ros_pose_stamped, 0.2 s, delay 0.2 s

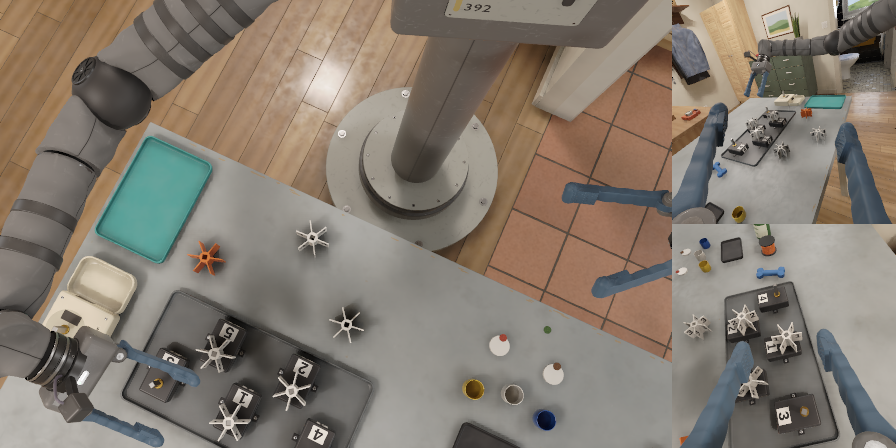R 649 -425 174, 33 68 -66, 90 -43 0, 75. L 394 98 309, 15 -98 -9, -91 -10 -41, 124. Camera 538 -205 1023, -19 -1 -98, -8 100 0
right_pose: {position: {x: 0.6493, y: -0.4245, z: 0.1744}, orientation: {x: -0.770, y: -0.485, z: -0.353, w: 0.219}}
right_gripper: {position: 0.0753}
left_pose: {position: {x: 0.3940, y: 0.0976, z: 0.3091}, orientation: {x: 0.446, y: -0.587, z: 0.593, w: 0.323}}
left_gripper: {position: 0.1240}

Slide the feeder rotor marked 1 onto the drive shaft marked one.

finished: true
